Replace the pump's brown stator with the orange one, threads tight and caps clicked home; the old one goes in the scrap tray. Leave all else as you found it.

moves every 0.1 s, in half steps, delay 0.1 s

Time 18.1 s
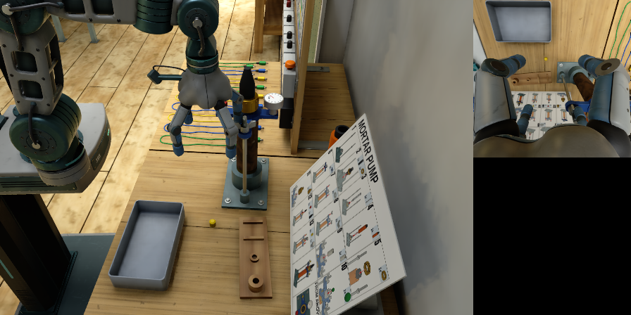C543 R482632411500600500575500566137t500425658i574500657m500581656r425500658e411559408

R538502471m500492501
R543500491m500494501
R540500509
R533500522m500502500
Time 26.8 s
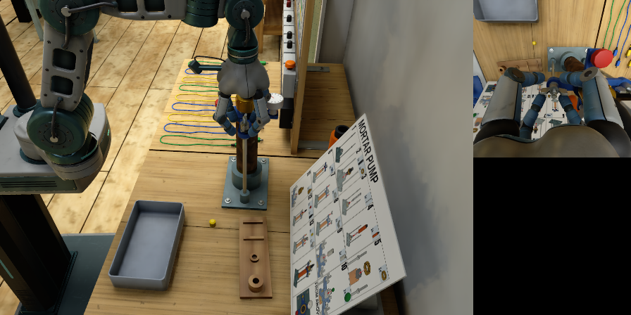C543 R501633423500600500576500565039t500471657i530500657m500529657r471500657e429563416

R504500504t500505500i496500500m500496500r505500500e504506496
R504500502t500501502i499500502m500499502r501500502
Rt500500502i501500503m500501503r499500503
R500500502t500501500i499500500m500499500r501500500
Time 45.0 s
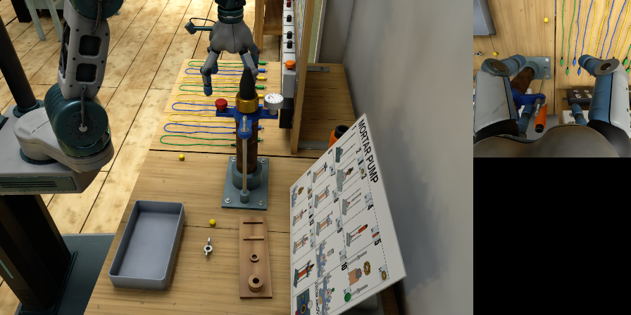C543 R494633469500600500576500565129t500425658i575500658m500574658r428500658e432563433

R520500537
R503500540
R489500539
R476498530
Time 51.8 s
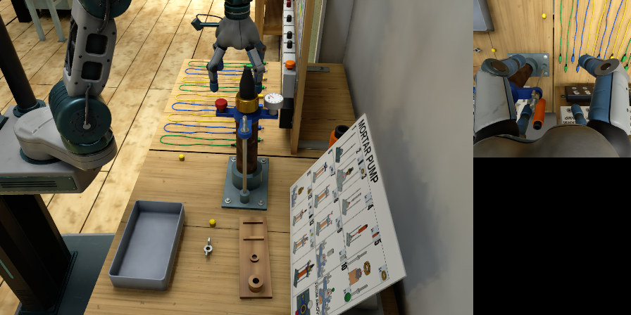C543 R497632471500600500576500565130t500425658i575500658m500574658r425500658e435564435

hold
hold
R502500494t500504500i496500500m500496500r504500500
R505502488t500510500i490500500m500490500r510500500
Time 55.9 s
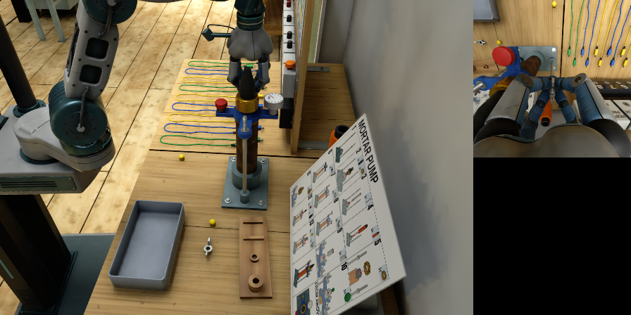C543 R504633460500600500576500565013t500485657i516500657m500517658r484500657e438565432

R500492500
R500486500
R500480500
R500474500
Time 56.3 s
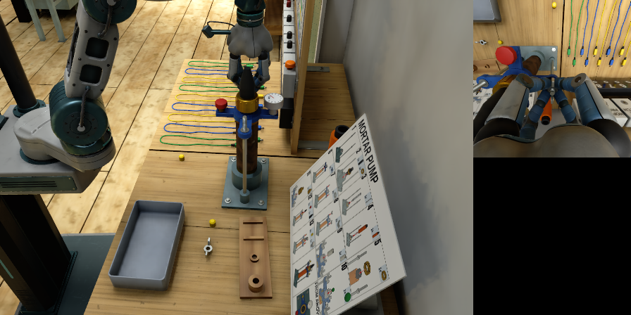C543 R504631460500600500576500565013t500485657i516500657m500517658r484500657e438565432

R500468500
R496460502
R486456503
R463472508
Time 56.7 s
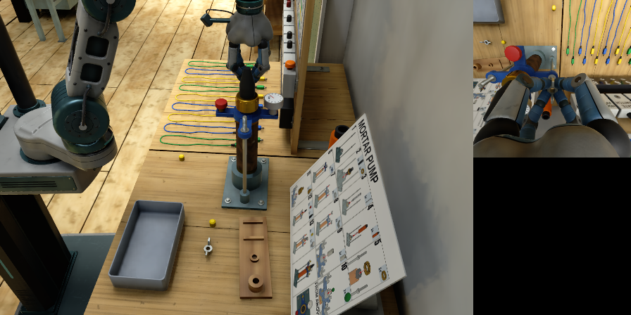C543 R504624461500600500576500565013t500485657i516500657m500517658r484500657e438564433

R439500512
R425530515
R425554515
R435578514
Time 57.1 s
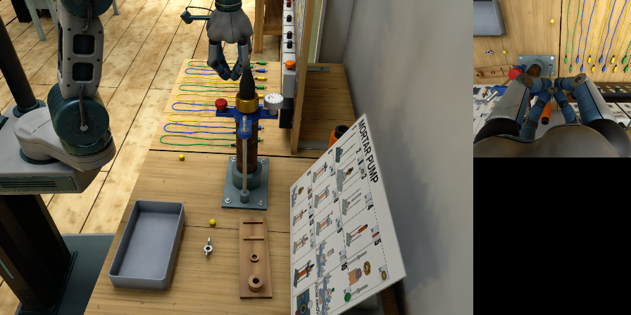C543 R489628464500600500576500565013t500485657i516500657m500517658r484500657e426560429

R445592510
R457600507
R466604506
R474606506
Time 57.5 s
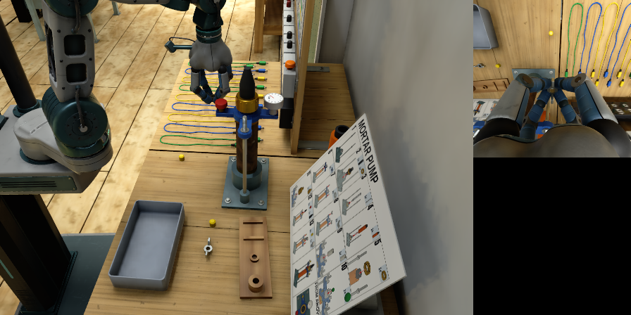C543 R480646466500600500576500565013t500485657i516500657m500517658r484500657e422560428

R478606504
R482608503
R486610503
R490610501
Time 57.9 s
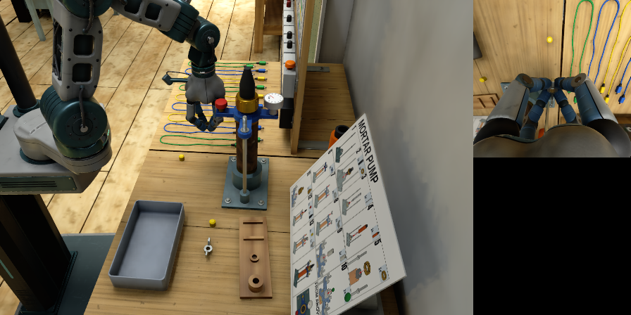C543 R475673467500600500576500565013t500485657i516500657m500517658r484500657e430563433

R494606502e548536533
R498590500
R500572498
R502550500
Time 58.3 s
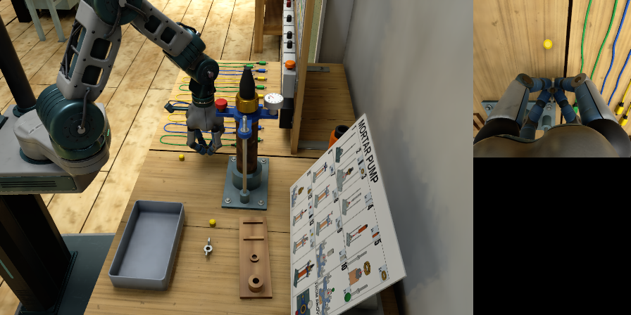C543 R474692467499600500576501565013t500485657i516500657m500517658r484500657e439570440

R500530500t500513494i480500489m500478488r520500489
R500512500t500504498i493500497m500492497r507500497
Rt500499500i501500500m500501500r499500500
Rt500497500i503500500m500504500r497500500
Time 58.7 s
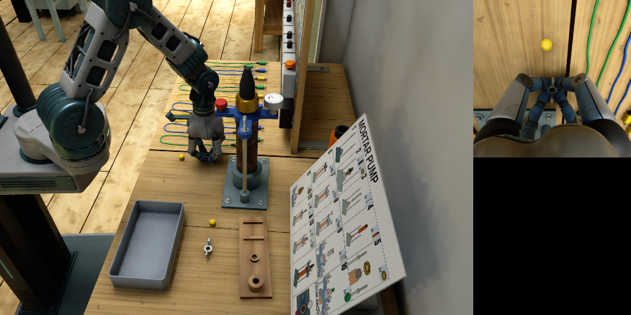C543 R474696467500600500576500565014t500483658i517500658m500517658r483500658e441572442

Rt500496500i505500500m500506500r495500500
Rt500492499i508500499m500508499r492500499
Rt500492500i508500500m500508500r492500500
Rt500493500i507500500m500507500r493500500
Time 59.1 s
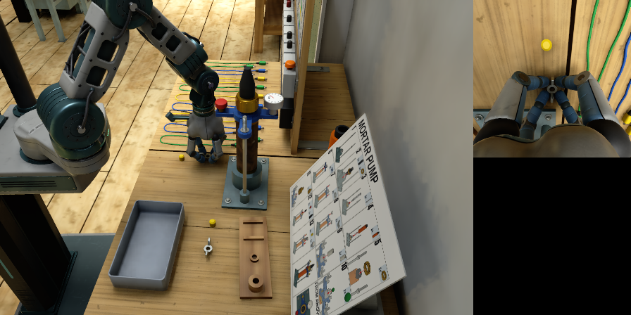C543 R474696467500600500576500565026t500477657i523500657m500523657r478500657e441572442

Rt500496500i505500500r495500500
Rt500501499i497500499m500497499r503500499
Rt500509497i486500495m500486495r514500495
Rt500516494i477500490m500477490r523500490
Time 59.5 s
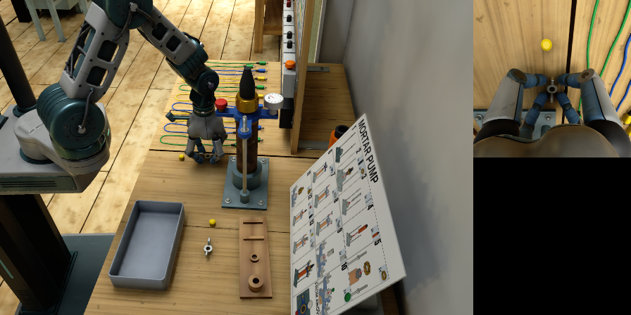C543 R474696467500600500576500565032t500474656i525500656m500525657r475500656e441572442

Rt500516493i476500488m500476488r524500488
Rt500509496i484500492m500485492r516500492
Rt500502499i493500497m500494497r507500497
Rt500496502i503500501m500503501r498500501
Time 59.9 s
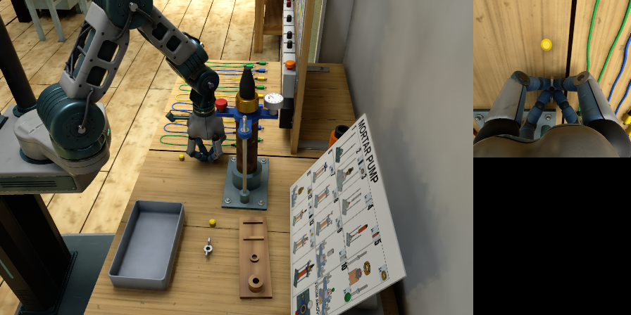C543 R474696467500600500576500565014t500483654i516500654m500515653r484500654e441572442

R500498500t500494503i506500502m500507503r494500502
R500484500t500494502
R500464500i504500502r496500502
R500434498i503500501m500503501r497500501
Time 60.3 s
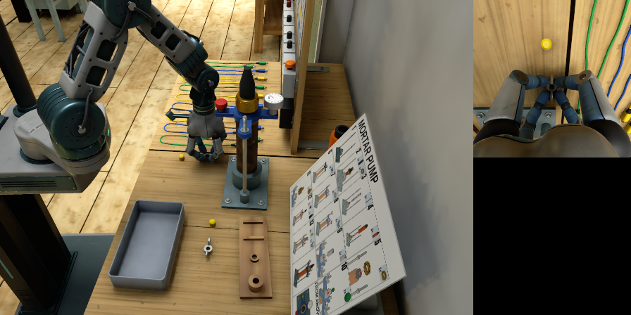C543 R474693467500600500576500565027t500476656i522500656m500522656r478500656e439570441

R500412500t500497501i505500501m500505501r495500501
R500398500t500496501i506500501m500506501r494500501
R500392500t500494501i507500501m500507501r493500501
R500390500
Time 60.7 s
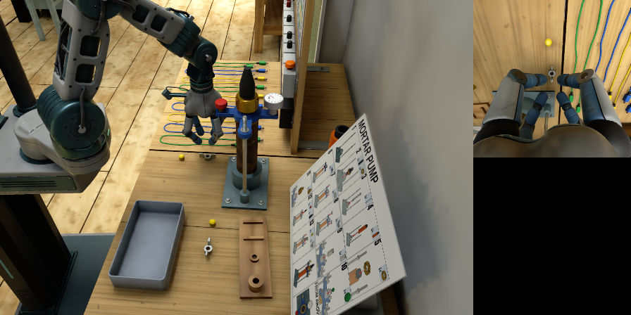C543 R474672467500600500576499565037t500472657i528500657m500528657r472500657e428563432

R500388500t500495500i505500500m500505500r494500500
R500388500m500504500r496500500
R502390500t500496500i505500500m500505500r495500500
R502390496
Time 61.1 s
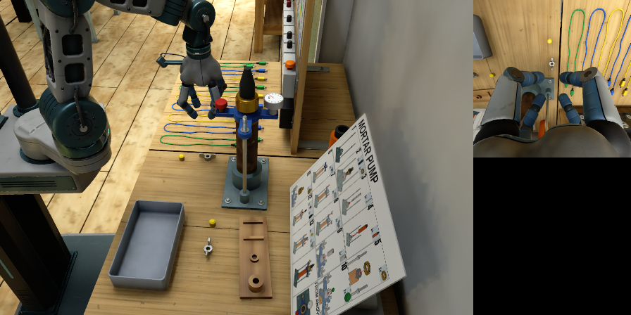C543 R474648467501600501576499565048t500466658i533500657m500533658r467500657e419559426

R505390492t500496500i505500500m500505500r496500500
R507392484i503500500m500503500r497500500
R512394475t500496500i504500500m500504500r496500500
R519402461t500497500m500503500
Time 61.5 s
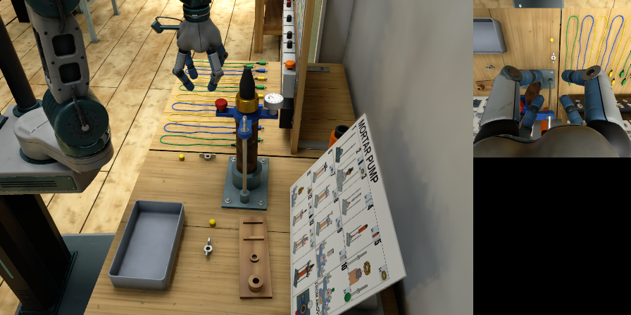C543 R476625463500600501576499565057t500462658i538500657m500538658r462500658e415558423

R526414446t500496500i504500500m500505500r495500500
R537430430t500497500
R547444423t500496500i504500500m500504500r495500500
R563460434r497500500
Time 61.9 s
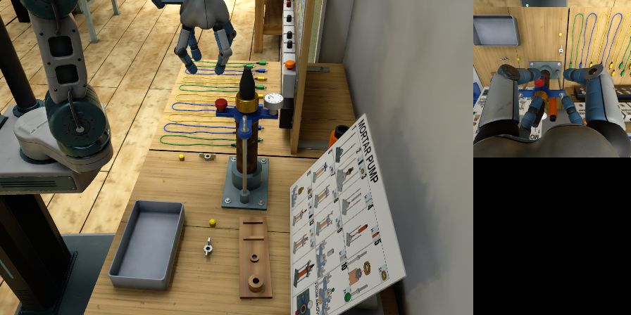C543 R481610452500600500576500565065t500458658i541500657m500542658r458500658e416558423

R578476449t500497500i503500500m500503500r497500500e568516507
R584502470
R577526483
R555556494i501500500
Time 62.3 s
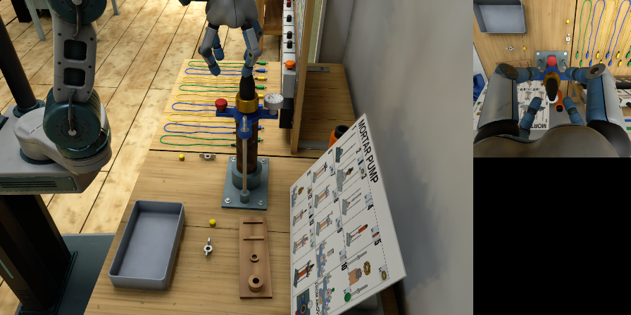C543 R497607442499600501576500565071t500455658i545500658m500545658r455500658e428561424

R532580498
R514588499
R504582498
R500560500
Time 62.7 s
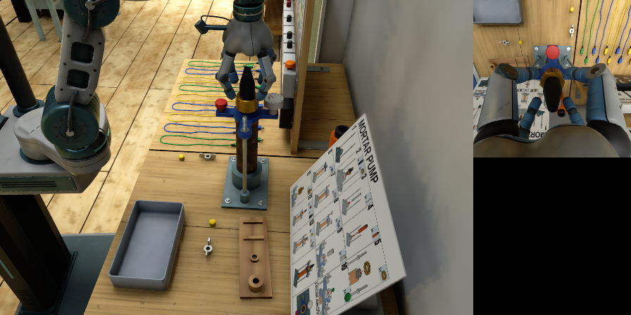C543 R503623442499600500576501565072t500455658i545500658m500545658r455500658e434563424

R500536500
R500516500
hold
hold
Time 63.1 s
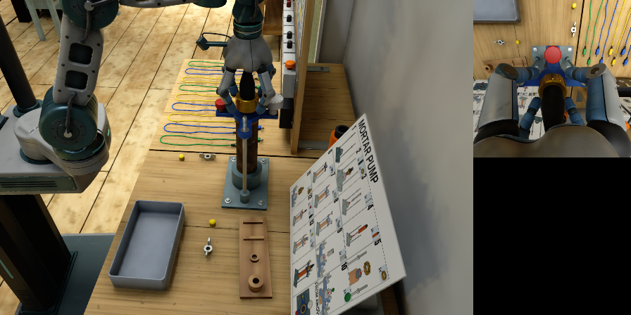C543 R503630442500600500576500565072t500455658i545500658m500545658r455500658e433563423

Rt500505500i495500500m500494500r505500500
hold
Rt500505500i495500500m500494500r505500500
Rt500505500i495500500m500494500r505500500
Rt500505500i495500500m500494500r505500500
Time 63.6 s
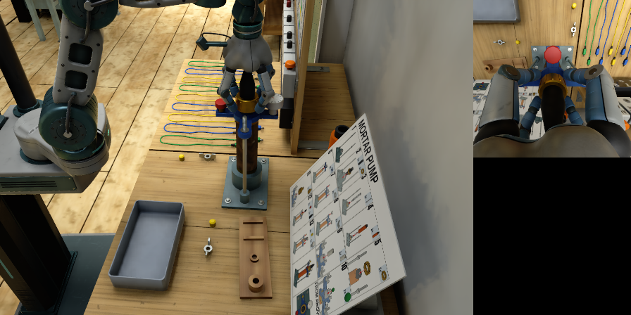C543 R503630442500600500576500565060t500460658i540500657m500539658r460500658e433563423

Rt500505500i495500500m500494500r505500500
Rt500505500i495500500m500494500r505500500
Rt500505500i495500500m500499500r505500500
Rt500503500i499500500r505500500
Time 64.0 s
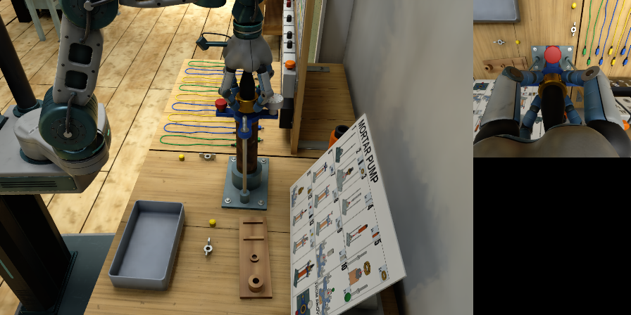C543 R503630442500600500576500565050t500466658i535500658m500535658r465500658e433563423

Rt500506498i491500497m500489496r508500497
Rt500518492i473500488m500470487r526500488
Rt500529485i457500475m500455474r541500475
Rt500531483i454500471m500452469r545500471
hold
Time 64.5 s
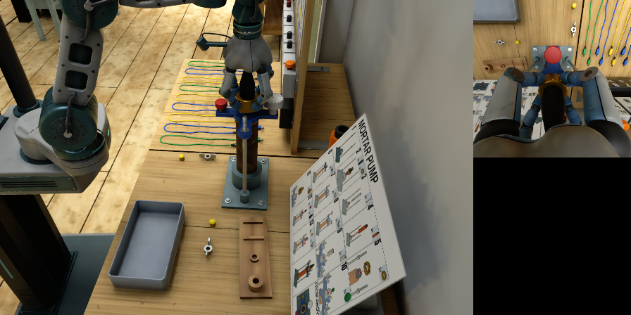C543 R503630441500600500576500565045t500469657i533500657m500533658r469500657e433563423

Ri454500471
Rr543500472
Ri454500470
hold
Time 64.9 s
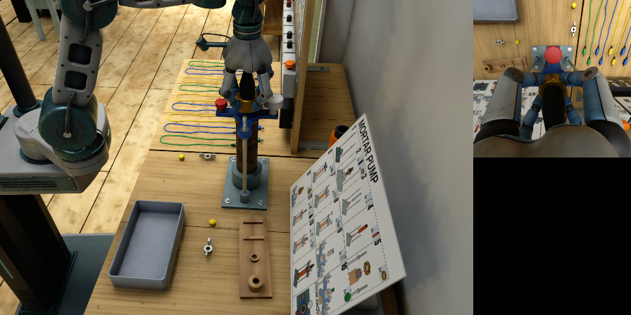C543 R503630441500600500576500565045t500470656i533500657m500533658r469500657e433563423

hold
R500498502
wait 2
R500488502
R500478502
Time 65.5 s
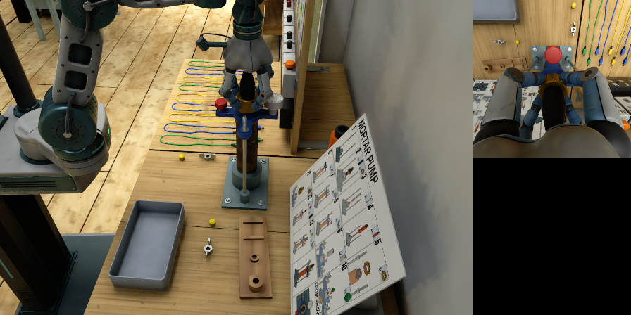C543 R503630442500600500576500565045t500470656i533500657m500533658r469500657e433563423

R500470502i454501470m501452468r543501472
R498466500
R500460500
R500460500
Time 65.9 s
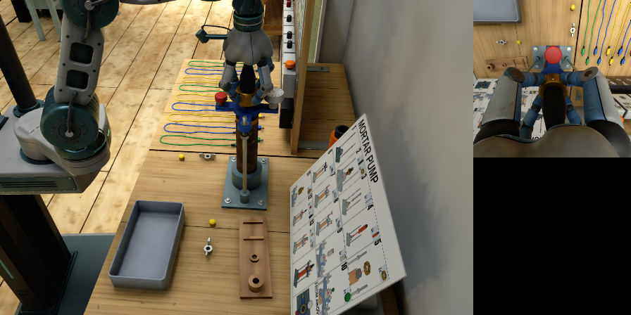C543 R503624442500600500576500565045t500470656i533500657m500533658r469500657e433563424

R498464500i454501470m501452468r543501472
R498466500i454501470m501452468r543501472
R500464500i454501470m501451468r543501472
R498464502i454502470m501451468r543502472
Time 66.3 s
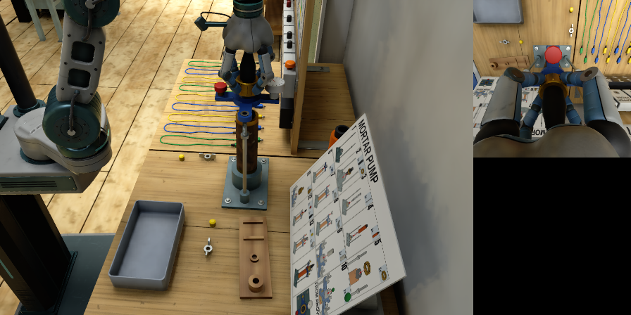C543 R503618442500600500576500565045t500470656i533500657m500533658r469500657e434563425

R490466503500502500500t500529485i454502470m501451468r543502472
R480470503500506500500i454502470m501451468r543502472
R464482504500508500500i454502470m501451468r543502472
R445498508500510500500i454502470m501451468r543502472
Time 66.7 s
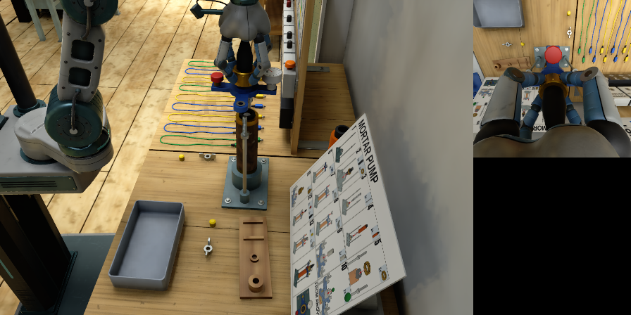C543 R500613442500600500578500563045t500470656i533500657m500533658r469500657e433562425

R427514511500512500500i454502470m501451468r543502472
R415524512500516500500i454502470m501451468r543502472e426488465
R411536510500518500500i454502470m502451468r543502472e427492455
R411544508500518500500i454502470m502451468r543502472
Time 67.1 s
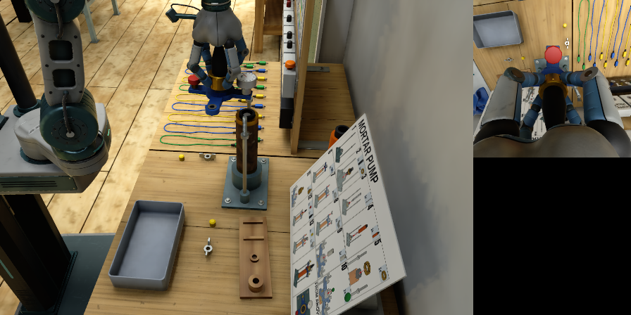C543 R485618445500600500584500555044t500470656i533500657m500533658r469500657e419559421

R419558507500516500500i454502470m502451468r543502472
R430570503502518500500i454502470m502451468r543502472
R440580496502518502500i454502470m502451468r543502472
R451584491502518502500i454502470m502451468r543502472
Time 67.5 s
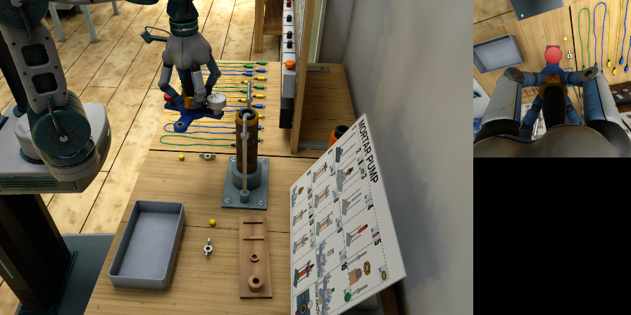C543 R468633446501600500590499543044t500470656i533500657m500533658r469500657e406558413

R461590489500518500500i454502469m502451467r543503472
R467592486500518500500i454502469m502451467r543503472
R471594484500518500500t500528485i453503469m502451467r543503472
R475594486502518500500i453503469m502451467r543503472
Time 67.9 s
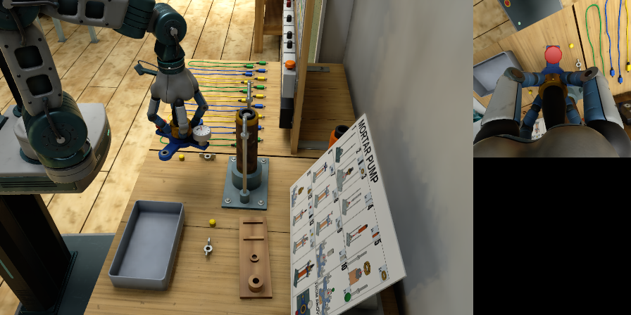C543 R460654443500600500595500530044t500470656i533500657m500533658r469500657e403558411

R479594489500516500500i453503469m502451467r543503472
R481590489500516500500i453503469m502451467r543503472e539512519
R487582491i453503469m502451467r543503472e543518521
R490570493i453503469m502451467r543503472e541520521
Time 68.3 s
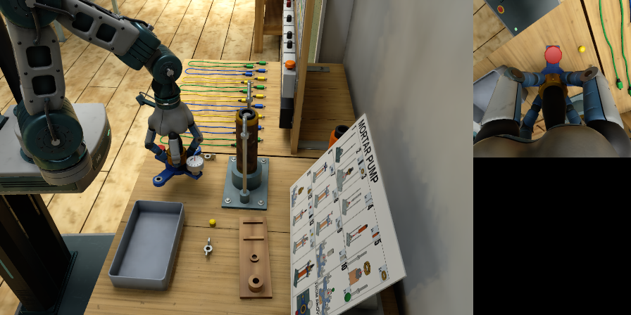C543 R456675441500600500598500518045t500470656i533500657m500533658r469500657e410559415

R496552498i453503469m502451467r543503473e533518518
R498536500i453503469m502451467r543503473e525516514
R498522498t500528486i453503469m502451467r543503473e517512509
R500512498i453503469m502451467r543503473e512508505
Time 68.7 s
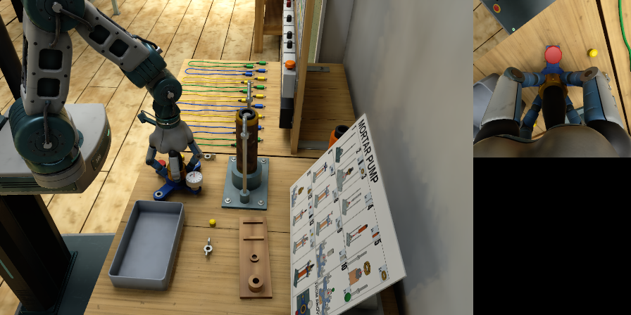C543 R455687441500600500598500518045t500470656i533500657m500533658r469500657e419563420

R500504500i453503469m502451467r543503473e504504502
R500502500t500522490i462502479m502460478r534503482e500502500
Rt500508497i486501495m501485495r512501495e498502498
R500498500t500499500i501500500m500501500r499500500
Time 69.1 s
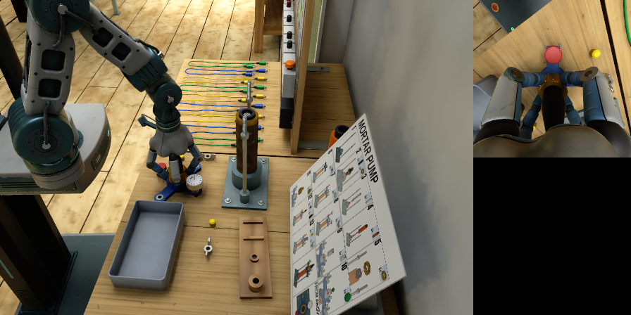C543 R455689440500600500598500518045t500469657i533500657m500533658r469500657e419564420

Rt500497500i503500500m500503500r497500500
Rt500496500i505500500m500505500r496500500
Rt500487500i512500500m500512499r487500500
Ri510500500m500510499
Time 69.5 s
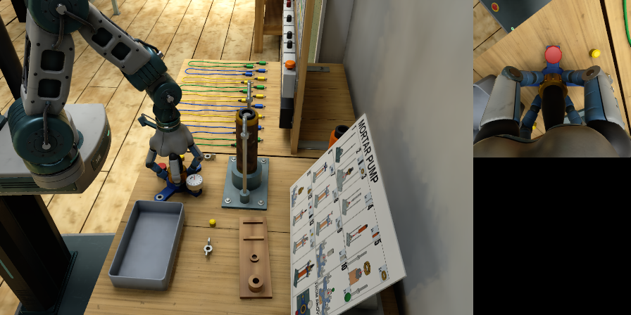C543 R455688440500600500598500518059t500462657i540500658m500540658r463500657e419564420

Rt500492500i506500500m500506499r492500500
Rm500501500
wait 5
R500502500
hold
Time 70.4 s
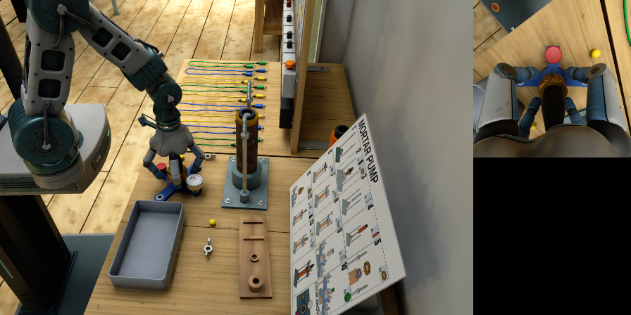C543 R455688440500600500598500518072t500454657i546500658m500546657r455500657e419564420

hold
hold
R500480500
R500458500
R500430498
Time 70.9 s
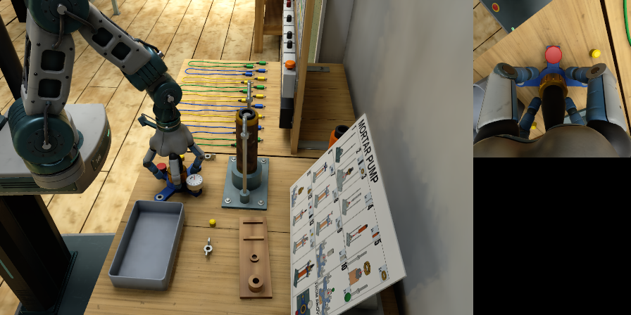C543 R455687441500600500598500518072t500454657i546500658m500545657r455500657e418564419

R502410500500498502500
R518398503500488502500
R536396504500478500500
R552400506500474500500
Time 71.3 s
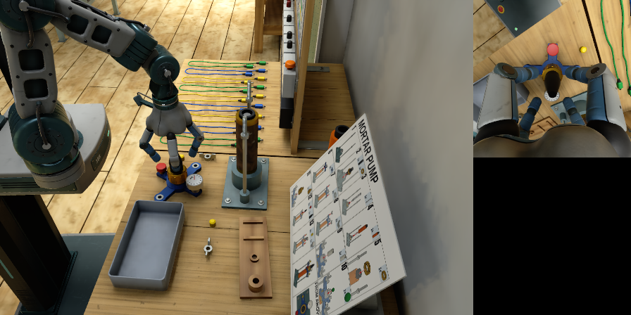C543 R456669441500600500598500522072t500454657i546500658m500545657r455500657e407560413

R562406508498474502500
R568408509498474502500
R572410509498474500500
R578416507500474500500
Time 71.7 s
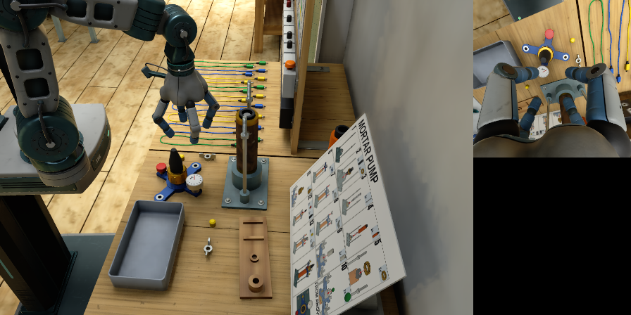C543 R468648442500600500592500540072t500454657i546500658m500545657r455500657e407559412

R586424506500474500500
R594442502498474500500
R598462499498476500500
R594488496500482500500e583524522
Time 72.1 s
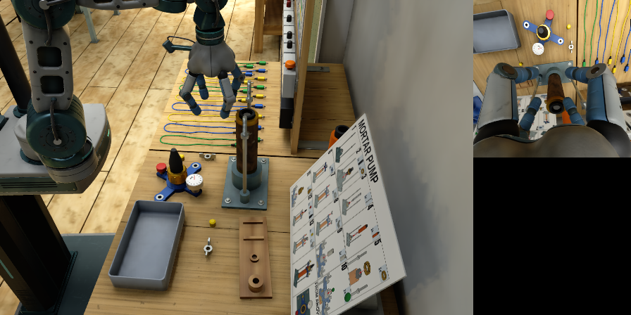C543 R486632443500600500582500557072t500454657i546500658m500545657r455500657e419561417

R582512496500488498500e573528515
R552538496500494498500
R524554500
R508550501
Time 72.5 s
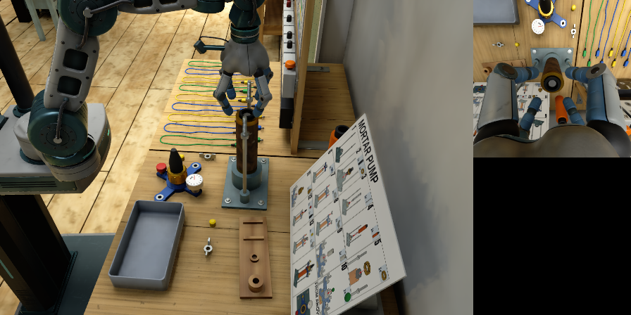C543 R502633442499600500576500565072t500454657i546500658m500545657r455500657e433566421

R502534498
R500518500
hold
hold
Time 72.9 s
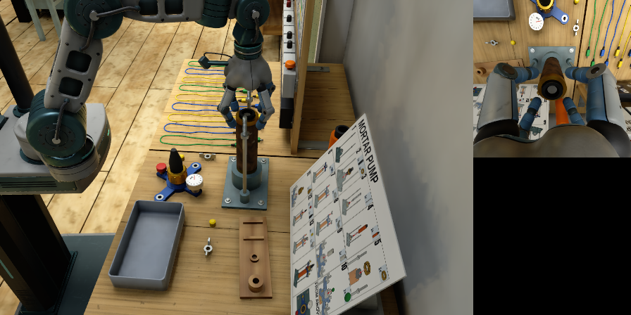C543 R503641442500600500576500565072t500454657i546500658m500545657r455500657e435567421

Rt500504500i495500500m500495500r505500500
hold
Rt500504500i495500500m500495500
Rt500504500i495500500m500495500r504500500
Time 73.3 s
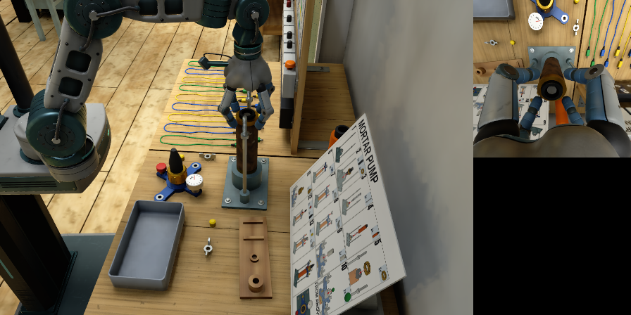C543 R503641442500600500576500565065t500458657i542500658m500541657r459500657e435567421

Ri495500500m500495500r504500500
Rt500504500i495500500m500495500r504500500
Rt500504500i495500500m500495500r504500500
Ri495500500m500495500r504500500
Rt500499501i499500500m500499500r501500500
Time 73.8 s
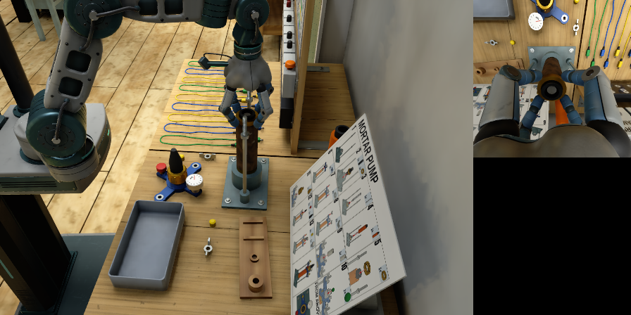C543 R503641442500600500576500565053t500463657i536500658m500535658r463500657e435567421

Rt500504499i492500497m500492497r507500498
Rt500509497i485500494m500485494r514500495
Rt500512495i480500492m500481492r519500493
Rt500511496i482500493m500482493
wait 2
R500488500
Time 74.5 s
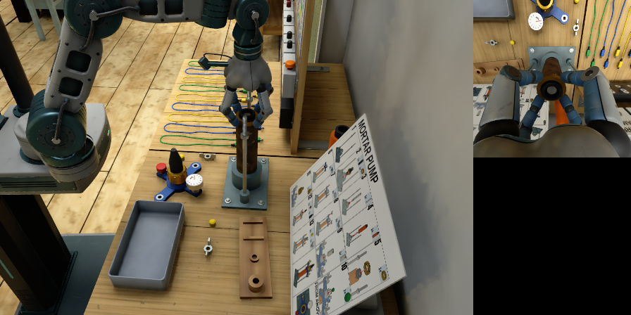C543 R503642442500600500576500565050t500464656i534500657m500534657r465500657e435567421

R500480500
R500474500
R500472500
R496466500500498500500
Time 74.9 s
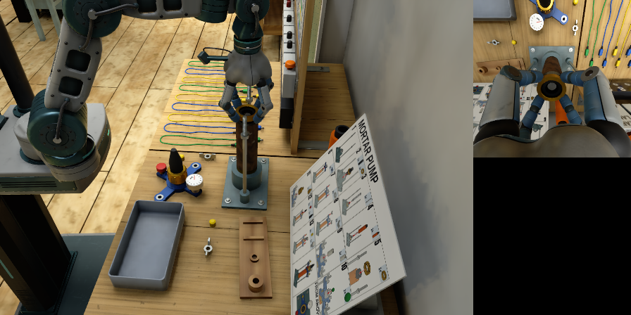C543 R503637442500600500576500565050t500464656i534500657m500534657r465500657e434566421

R486462499500494500500
R460472495500490500500
R432490491498486500500
R415508486500484500500
